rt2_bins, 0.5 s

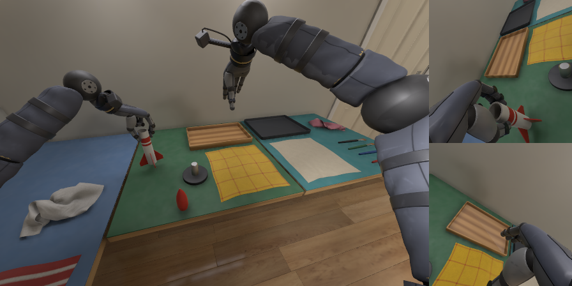R 627 -101 1077, 0 0 -100, 100 0 0, 96, tips 15 -12 123, 21 106 124, 4 106 125, -13 107 122, -28 104 102. L 627 216 953, 0 0 -100, -78 63 0, 26, tips 15 -26 124, 24 -67 125, 6 -68 125, -10 -40 60, -21 -40 54. Base. Head -5 33. Camera 139 -7 1224, 84 -7 -54, -9 -100 0

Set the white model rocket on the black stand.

0 128 128 128 128 128 128 0 128 128 128 128 128 128 128 128 128 128 128 128 128 128 128 106 79 183 129 128 138 225 128 127 128 128 128 128 128 128 128 128 128 127 127 126 125 128 128 128 128 128
